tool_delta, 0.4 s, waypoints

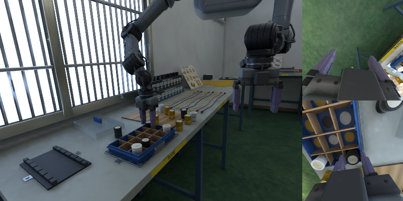R -30 281 732, 1 100 0, -81 1 58, 44. L 313 162 496, 0 100 0, -96 0 27, 94. Base. Camera 332, -1 24 97, 100 6 0

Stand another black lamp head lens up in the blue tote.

R494506481500500500510 L500500500 B500500500
